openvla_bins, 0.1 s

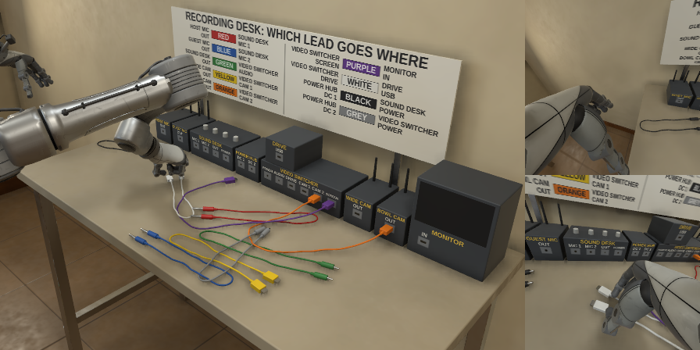R -278 -5 1586, -15 63 76, 94 -15 31, 10, tips 17 31 122, 18 69 123, 7 47 79, -11 43 71. L -710 -280 1682, 42 82 39, -6 46 -89, 104, tips 9 10 133, 25 -112 135, 6 -113 135, -11 -113 131. Base. Camera 1609, 0 -89 -45

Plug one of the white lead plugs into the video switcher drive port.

128 128 128 128 128 128 32 128 128 128 128 128 128 128 128 128 128 128 128 128 128 128 128 128 128 255 128 128 128 128 128 128 128 128 128 128 128 128 128 128 128
